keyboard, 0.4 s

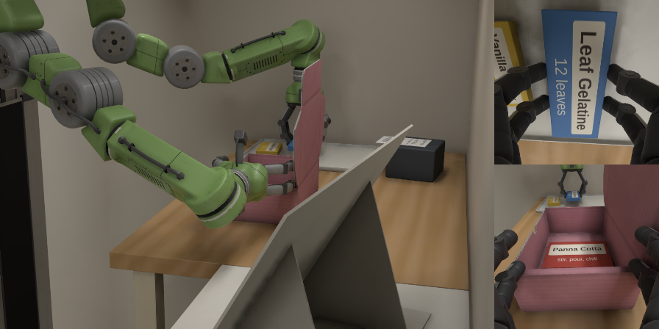R 18 365 1341, 27 10 96, 96 0 -27, 112, tips 18 -65 147, 18 64 147, -18 64 147, -18 -65 147. L 143 419 1853, 0 100 0, 97 0 -23, 52, tips 19 34 146, 18 -34 146, -18 -34 146, -18 34 146. Base. Camera 464, 0 25 97, 100 0 0

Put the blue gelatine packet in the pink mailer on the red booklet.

R> middle 0 0 -1 ring 0 0 -1 L> a2 r32 s11 x15
